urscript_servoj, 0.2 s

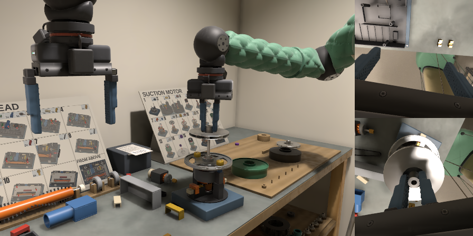R joints 55 28 -82 121 59 -98 140, 531 32 1037, 0 0 -100, -79 -62 0, 19. L joints 50 85 -72 138 71 -78 55, 457 407 1107, 0 0 -100, 0 -100 0, 110. Torso joints 930. Base. Camera -29 580 1204, 77 -61 -18, -62 -79 1
servoj([0.9634, 0.4948, -1.4280, 2.1149, 1.0284, -1.7019, 2.4494]) # right
rq_move(212) # right
servoj([0.8705, 1.4879, -1.2622, 2.4148, 1.2320, -1.3563, 0.9553]) # left
rq_move(0) # left
set_torso([0.930])
set_base([0.000, 0.000, 0.0000])

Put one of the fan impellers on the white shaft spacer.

servoj([0.9488, 0.4960, -1.4383, 2.1018, 1.0067, -1.6853, 2.4399]) # right
rq_move(255) # right
